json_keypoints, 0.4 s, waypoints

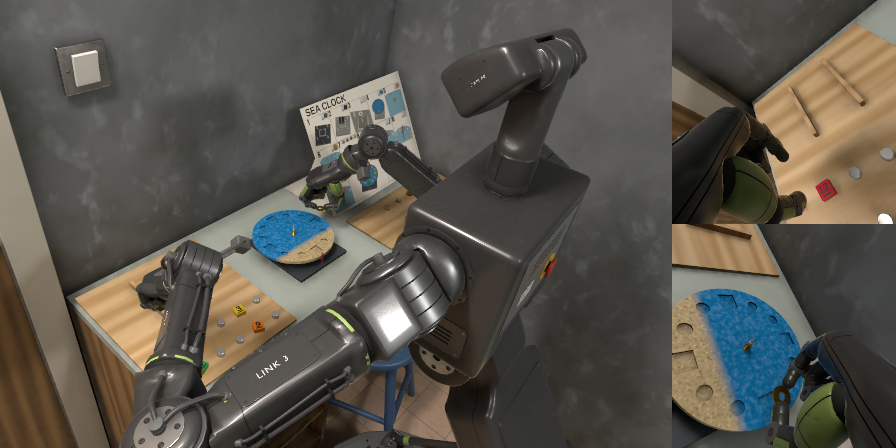R 484 -175 82, 1 1 -100, 80 60 1, 7, tips 18 31 106, 18 61 108, 6 45 65, -10 42 58, -22 41 52. L 433 295 117, 0 -1 -100, -100 6 0, 21, tips 15 -22 125, 15 -71 126, 7 -44 74, -10 -40 66, -22 -39 59. Base. Camera -164 679 864, 45 -65 -61, -77 -63 9
{"right": {"points": [483.6, -175.8, 202.4, 473.6, -182.7, 82.2, 495.2, -166.5, 82.5], "thumb": [17.8, 31.0, 106.4], "index": [18.2, 61.4, 107.9], "middle": [6.5, 44.7, 64.7], "ring": [-9.8, 41.5, 58.0], "little": [-21.8, 41.4, 52.2]}, "left": {"points": [433.4, 296.5, 236.5, 413.2, 296.6, 116.5, 453.7, 294.2, 116.5], "thumb": [15.0, -22.0, 124.6], "index": [14.8, -71.5, 125.6], "middle": [6.7, -43.6, 74.0], "ring": [-9.9, -40.5, 66.0], "little": [-21.6, -39.5, 59.1]}, "base": [0.0, 0.0, 0.000]}

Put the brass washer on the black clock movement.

{"right": {"points": [500.2, -105.4, 197.7, 491.4, -111.8, 77.7, 509.6, -97.9, 77.8], "thumb": [17.2, 31.5, 104.7], "index": [19.0, 56.7, 105.7], "middle": [6.5, 44.8, 64.7], "ring": [-9.8, 41.7, 57.9], "little": [-21.3, 40.6, 52.7]}, "left": {"points": [433.3, 297.1, 236.8, 413.8, 297.2, 116.8, 453.0, 294.8, 116.9], "thumb": [14.8, -21.3, 124.8], "index": [15.0, -71.9, 125.5], "middle": [6.5, -43.6, 74.3], "ring": [-9.9, -40.6, 66.0], "little": [-21.5, -39.5, 59.1]}, "base": [0.3, 0.1, 0.000]}
